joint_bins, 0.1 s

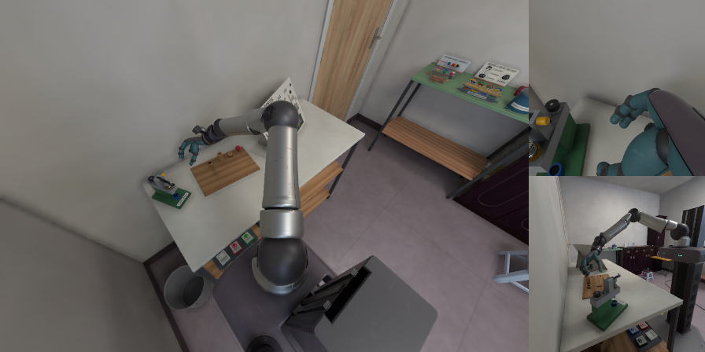R joints 41 67 42 73 26 38 -42, 678 -3 148, -13 67 -73, 98 20 0, 51, tips 15 15 125, 23 79 126, 7 82 126, -10 40 66, -21 39 59. Torso joints 728. Base. Camera 0 104 806, 46 -39 -80, -65 -76 0

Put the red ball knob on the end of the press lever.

129 122 122 133 127 116 131 116 128 125 128 128 125 128 128 131 128 128 128 128 128 128 128 128 128 128 128
